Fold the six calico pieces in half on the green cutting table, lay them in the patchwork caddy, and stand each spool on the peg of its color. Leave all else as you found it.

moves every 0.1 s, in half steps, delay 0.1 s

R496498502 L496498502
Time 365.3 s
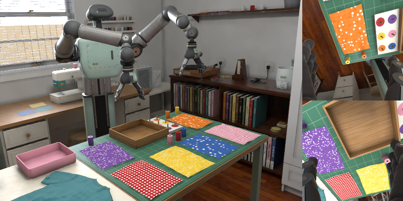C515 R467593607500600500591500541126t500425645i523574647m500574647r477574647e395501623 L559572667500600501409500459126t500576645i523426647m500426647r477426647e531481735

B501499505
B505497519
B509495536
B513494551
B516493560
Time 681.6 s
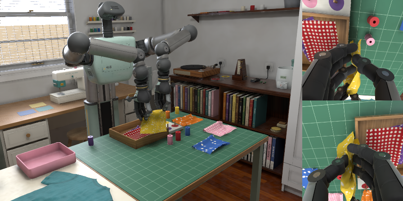C515 R488614582504600503432500573000t500488645i523500645m500506647r477501645e419517559 L513610603496600497568500426000t500508645i523499645m500491648r477502645e553514664

R507516493e515504504 L507518495
R502518498 L500520500
R496520504 L493524509
R489524511 L488526516
R486520516 L482520518
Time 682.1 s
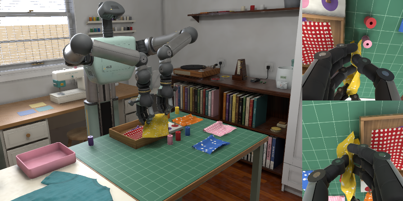C515 R488619582504600503432500573000t500488645i523500645m500506647r477501645e420519559 L513616604496600497568500426000t500508645i523499645m500491648r477502645e554517663

R484514518 L479512523
R480508520 L477504525
R479504523 L475502529
R477502527 L471502530
R477502527 L471504530
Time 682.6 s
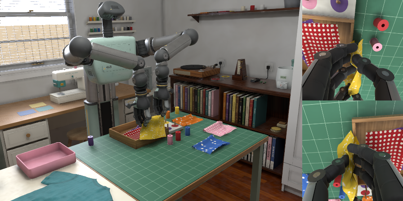C515 R483622587504600503432500573000t500488645i523500645m500506647r477501645e418521558 L507619611496600496568500426000t500508645i523499645m500491648r477502645e555519664

R477504527 L473506529
R475504527 L475510529
R475506527 L475512527e500504496
R477508525 L475514527e497502494
R479510525 L477514525e502510496
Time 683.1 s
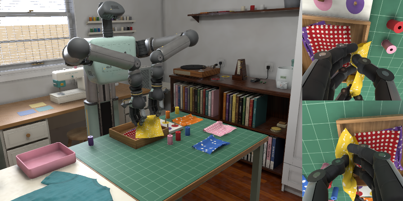C515 R477624594504600503432500574000t500488645i523500645m500506647r477501645e417522557 L500622618496600496568500426000t500508645i523499645m500491648r477502645e555520663

R479512523 L479516525e499512494
R481514522 L481518522e501516494
R480514520 L482520520e499518492
R482516520 L482524520e499518492
R482520520 L482526520
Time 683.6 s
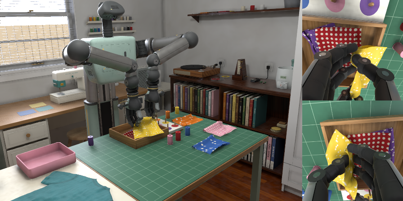C515 R472628599504600503432500574000t500488645i523500645m500506647r477501645e417525557 L495627623496600496568500426000t500508645i523499645m500491648r477502645e554524661

R484520518 L482524518
R484520518 L484524518
R486522516 L484524518
R486524516 L484524518
R488522514 L486524516
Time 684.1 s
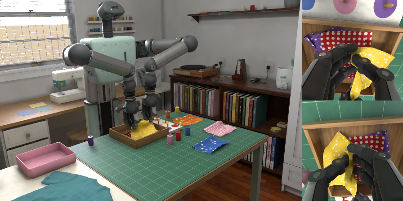C515 R469634603504600503432500574000t500488645i523500645m500506647r477501645e418530556 L491633628496600496567500426000t500508645i523499645m500491648r477502645e553530658

R488522514 L488526514
R488522514 L489524513
R489522513e506514501 L488524514
R489520513e508512503 L488522516
R489518513 L488518516
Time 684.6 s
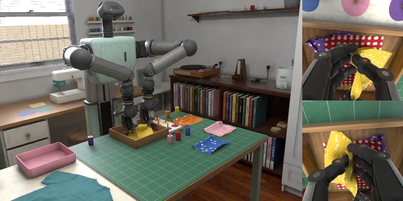C515 R466640607504600503432500574000t500488645i523500645m500506647r477501645e420534557 L488641631496600496567500426000t500508645i523499645m500491648r477502645e552535656

R488514514 L486514516
R488512514 L484514516
R488510514 L486512516
R488506514 L488508516
R491502511 L489504511
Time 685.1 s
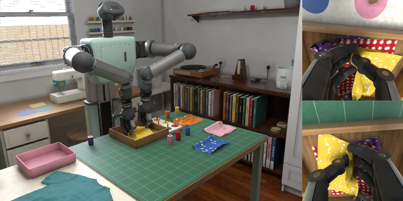C515 R463644610504600503432500574000t500488645i523500645m500506647r477501645e420537557 L485645635496600496567500426000t500508645i523499645m500491648r477502645e550539654

R493502507 L493502509
R496500504
L498500502
hold
hold
hold
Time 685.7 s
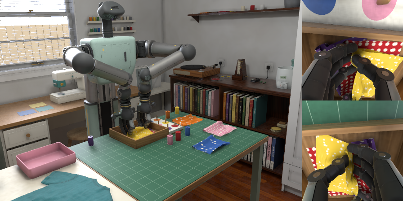C515 R462644611504600503432500574000t500488645i523500645m500506647r477501645e421537557 L484645636496600496567500426000t500508645i523499645m500491648r477502645e550540654

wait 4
R500500500 L498498502
L496498504
R500498502 L495498507
R502498504 L495500509
L495500509
R502500504 L495498511
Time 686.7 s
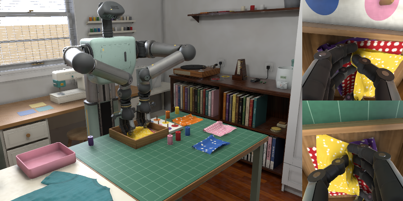C515 R463644611504600503432500574000t500488645i523500645m500506647r477501645e421537557 L483645637496600496567500426000t500508645i523499645m500491648r477502645e550540653

R502498502 L495498511
R502498502 L495500509
R502498502 L497500508
hold
L498498504
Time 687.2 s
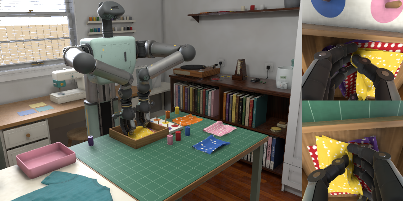C515 R463644611504600503432500574000t500488645i523500645m500506647r477501645e422537557 L482645639496600496567500426000t500508645i523499645m500491648r477502645e550541653

hold
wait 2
R496500502t500506497i500502500m500495498r500501500 L498498502t500494497i500498500m500507497r500498500
R495498505t500497499i500512501m500506499r500511501 L496498504t500504499i500489501m500497498r500488501
R493498507t500487500i500522502m500517500r500518501 L496496504t500516500i500479502m500486499r500483501
R493498507t500483501i500518501m500517500r500522501 L496496504t500520500i500478501m500483499r500479501
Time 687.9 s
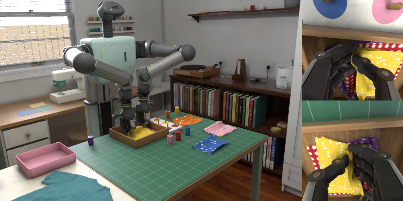C515 R463644612504600503432500574008t500485644i523510646m500511647r477509646e422538557 L482645640496600496567500426005t500511644i523490646m500488647r477493646e549541653

R493498509t500486501i500517501m500516500r500518501 L498494502i500484501r500481501
R493498509i500510500r500511500 L498492502t500510500e502490500
R493498509 L498492502e502488498
R491498509 L498492500
R491496509 L498490500i500499500
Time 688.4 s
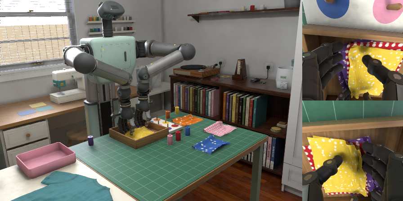C515 R461644613504600503432500574037t500472645i523526647m500526647r477526647e422538558 L482644640496600496567500426035t500527645i523475647m500474647r477475647e549539653

R491496509 L500488500
R489498509 L500488502
R487496512 L500490502
R488496514 L498490502
R488496514 L498488502
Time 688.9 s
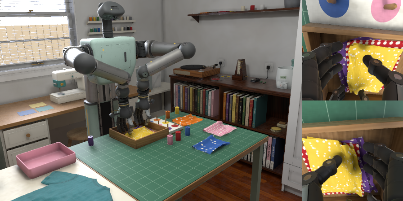C515 R458643616504600503432500574037t500472645i523527647m500527647r477527647e422538558 L482641640496600496567500426036t500528645i523474647m500474647r477474647e549537653

R488496514 L498488500
R488494514 L500488500
R489490513 L500488500
R487486512 L500486502
R487482512e504484502 L498484502
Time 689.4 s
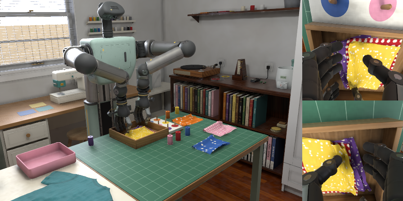C515 R455642619504600503432500574037t500472645i523527647m500527647r477527647e423538558 L482638640496600496567500426036t500528645i523474647m500474647r477474647e549534653

R489480511e506480503 L500484500
R493476509 L502484498
R496474502 L504482498502500498500
R503470494498500502500 L504478496504500498500
R511468487496500502500 L503478494504500498500
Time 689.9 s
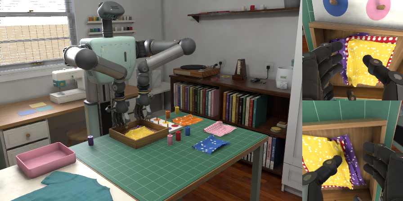C515 R454636620504600503432500574037t500472645i523527647m500527647r477527647e424532559 L483633639497600497567500426036t500528645i523474647m500474647r477474647e549530654

R514466482496500504500 L505480493504500498500
R514468482496500504500 L505482495502500496500
R510474485496500502500 L504484496502500496500
R507482489498500502500 L502488498
R503490494
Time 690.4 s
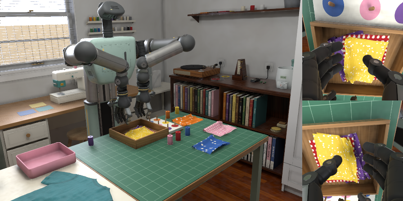C515 R457628615500600500432500574037t500472645i523527647m500527647r477527647e423524559 L484628637500600500567500426036t500528645i523474647m500474647r477474647e548526653

hold
hold
B500500501
B503505511
B507512528
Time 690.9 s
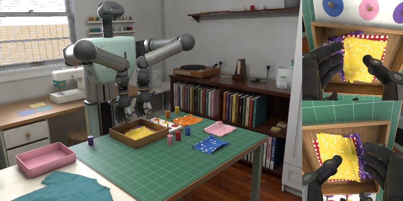C515 R458627615500600500432500573037t500472645i523527647m500527647r477527647e425524559 L485628638500600500568500427036t500528645i523474647m500474647r477474647e549526655

B511520545
B513525554
L507500505 B514525554
R498498504498500500500 B511521546
B507512529
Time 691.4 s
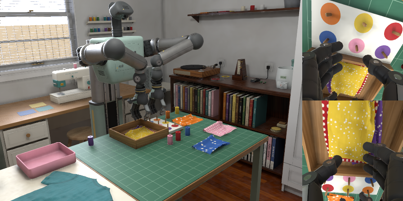C515 R487628626499600499419500559037t500472645i523527647m500527647r477527647e462524564 L509629654499600500581500441036t500528645i523474647m500474647r477474647e566526680

hold
hold
hold
hold
hold
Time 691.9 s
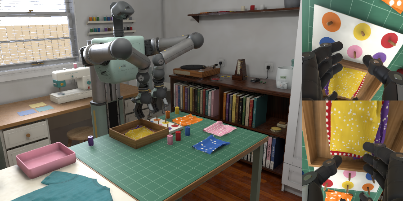C515 R485627626500600500419500558037t500472645i523527647m500527647r477527647e464524565 L507628653500600500581500442036t500528645i523474647m500474647r477474647e567526682

hold
hold
hold
hold
hold
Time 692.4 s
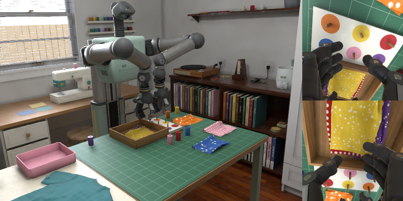C515 R486627626500600500419500558037t500472645i523527647m500527647r477527647e465524565 L508628654500600500581500442036t500528645i523474647m500474647r477474647e567526682

R509498493t500504500i500497500m500497500r500497500 L511498493t500497500i500503500m500503500r500503500
R524498483500502500500t500506500i500495500m500495500r500495500 L524498483500502500500t500495500i500505500m500505500r500505500
R539500473500504500500i500495500m500495500 L539500471500504500500
R548500464500504500500t500502499i500499500m500499500r500499500 L552500462500504500500t500497499i500502499m500502499r500502499
R559500455500504500500t500506498i500497499m500497499r500497499 L563498454500504500500t500499500i500501500m500501500r500501500
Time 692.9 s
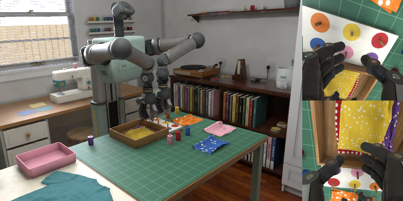C515 R494628620500600500420500560028t500476645i523522647m500522647r477523646e463524563 L516628647500600500580500440028t500524645i523479647m500478647r477479646e569525687

R565500450500506500500t500501500i500499500m500499500r500499500 L569498452500506500500t500499500i500501500m500501500
R565500452500506500500t500504500i500498500m500498500r500498500e500496500 L569500452500506498500t500496499i500503500m500503500r500502500e503494510
R563500452500506498500t500505499i500497500m500497500r500498500e505496505 L567500450500504498500t500500501i500501500m500501500r500501500e500492500
R561500454500504498500t500499500i500499500m500500501r500499500 L563500450498504500500e498494498
R559500455500504500500m500501500 L563500452498506500500i500499500m500499500r500499500e498498496
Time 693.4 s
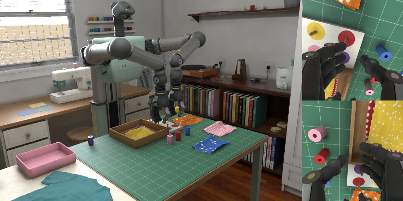C515 R514628606500600500423500564022t500480644i523520646m500520647r477521646e463524563 L537629632499600500577501436025t500523645i523480646m500480646r477480646e570524689

R555502457500506500500t500496501i500501500 L559500457500506498500e497504490
R555502457498506498500 L557500455500504498500e494504485
R554502459498504498500 L555502457500504498500e492502481
R552502462500504500500 L554502459500504500500
R548502464500504500500 L552500460498504500500
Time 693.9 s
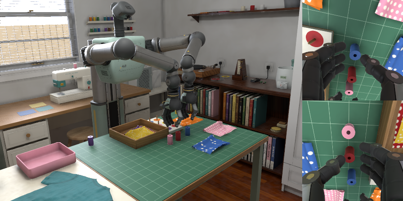C515 R527629596500600500426500567026t500478645i523521646m500521646r477521646e467525567 L551629622500600501574501433026t500523645i523479646m500479646r477479646e569524685

R546504464500504498500 L550502460498504498500
R544504465500504498500 L546502462500504498500
R542504465500504500500 L544504465500504500500
R540506467498504500500 L542508467500504500500
R539510471498504498500 L541512469
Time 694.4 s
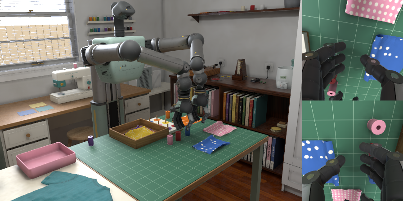C515 R541631585500600500428500570026t500478645i523521646m500521646r477521646e474528572 L565631610499600500571501430026t500523645i523479646m500479646r477479646e565527678

R537520473500504498500 L537518469498502498500
R533526472 L535526472498504498500
R527528477500502500500 L529528474
R522526483 L524526479500502498500
R517520488498502498500 L516520486
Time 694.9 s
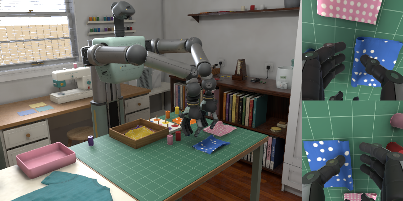C515 R549637579499600501430499571026t500478645i523521646m500521646r477521646e481534578 L573638603500600500570500428026t500523645i523479646m500479646r477479646e560533670

R509512491 L511512491
R504504496
L498500500500500500500
L498498502
hold
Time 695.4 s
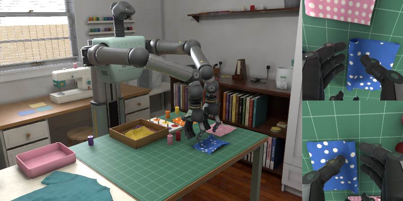C515 R551639577500600500430500572026t500478645i523521646m500521646r477521646e482536580 L575640602500600500570500428026t500523645i523479646m500479646r477479646e559535668

hold
hold
R496498502
L498498504
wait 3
R498506500 L498504500
R500514500 L496512500
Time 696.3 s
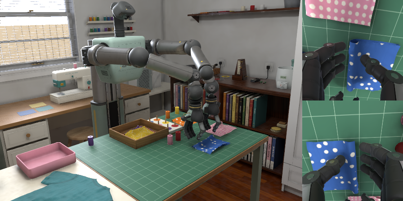C515 R551640577500600500430501572026t500478645i523521646m500521646r477521646e482536580 L575640602500600500570500428026t500523645i523479646m500479646r477479646e559535668

R502522498 L496522500
R502524498 L496526498
R500524500500498500500 L496528500
R498524500 L498524502
R498520500500500500500 L498522502
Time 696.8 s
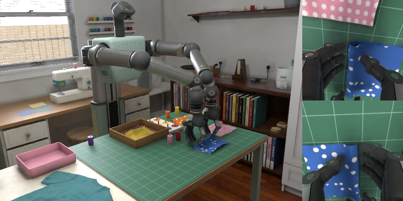C515 R552646577500600500430500571026t500478645i523521646m500521646r477521646e484541582 L575647602500600500570500428026t500523645i523479646m500479646r477479646e558540667

R496518502 L498520502500498500500
R496514502 L498514502
R498508502 L498510502
R498504502
L496502502
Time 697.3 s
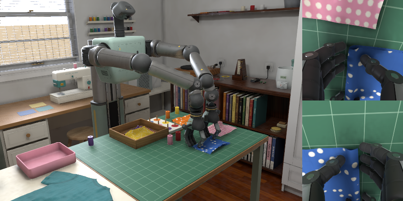C515 R552650577500600500430500571026t500478645i523521646m500521646r477521646e484544583 L575651601500600500570500429026t500523645i523479646m500479646r477479646e557543666

Lt500500499
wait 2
Lt500499500
Rt500501500i500499500m500499500r500499500 Li500501500m500501500r500501500
R498500500t500505500i500496500m500495500r500496500 L498500502t500496500i500504500m500505500r500504500
L498500500
R498500500t500505500i500496500m500495500r500496500 L500500500t500496500i500505500m500505500r500504500
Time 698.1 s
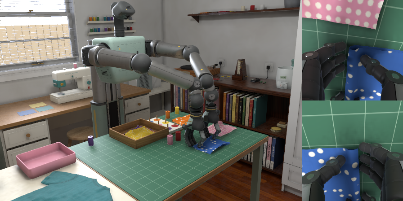C515 R552650576500600500430500571022t500479645i523519646m500519647r477519646e484544583 L575651601500600500570500429023t500522645i523481646m500482646r477481646e556543665

R498500498t500505500i500496500m500495500r500496500 L500500500t500496500i500505500m500505500r500505500
R500500498t500505500i500496500m500495500r500496500 L498500500t500496500m500505500
Rt500505500i500496500m500495500r500496500 L498500500t500496500i500505500m500505500r500505500
R498502500t500505500i500496500m500495500r500496500 L500500500t500496500i500505500m500505500r500505500
R498502498t500505500i500496500m500495500r500496500 Lt500496500i500505500m500505500r500505500
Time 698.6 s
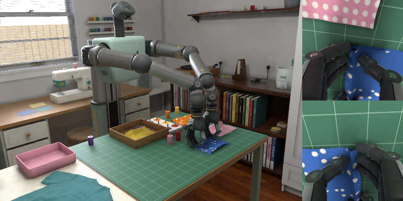C515 R553650576500600500430500571008t500485645i523513646m500511647r477513646e485544584 L576651600500600500570500429011t500517645i523489647m500489647r477488647e555543664

Rt500505500i500496500m500495500r500496500 Lt500496500i500505500m500505500r500505500
Rt500505500i500496500m500495500r500496500 Lt500496500i500505500m500505500r500505500e494516497
Rt500505500i500495500m500495500r500496500 Lt500495500i500505500m500505500r500505500
Rt500506500i500495500m500495500r500496500 Lt500495500i500505500m500506500r500505500
Rt500501499i500495500m500494499r500495500 Lt500501500i500505500m500506500r500505500
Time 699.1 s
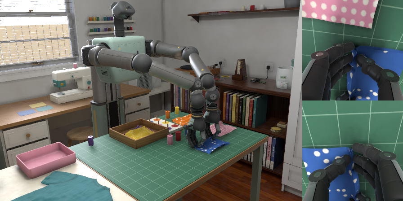C515 R553650575500600500430501571000t500489646i523506647m500507648r477507646e485544584 L576651600500600500570500429001t500514645i523496647m500495647r477494647e556544665

Ri500495500m500493499r500495500 Lt500501500i500504500r500505500
Ri500495500m500496499r500495500 Lt500495498i500501499m500503498r500502499
Rt500504499i500500499r500500499 L498502502t500491497i500502498m500504497r500502498
Rt500508497i500499499m500495497r500499499 Lt500487496i500503498m500505497r500503498
Rt500512495i500498498m500493496r500498498 Lt500487495i500503498m500507497r500504498
